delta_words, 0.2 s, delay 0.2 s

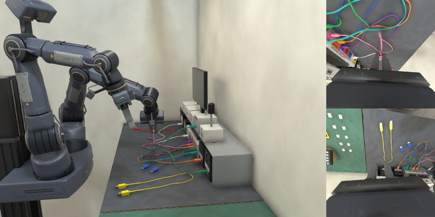R -120 248 899, 29 95 9, -28 0 96, 20. L -62 396 1286, 2 86 51, -100 0 3, 9. Base. Camera 521, -1 22 98, 100 4 0

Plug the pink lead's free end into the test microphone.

R right 0 tipaway 0 L right 29 up 11 near 49 cw 28 close 8 B500500500
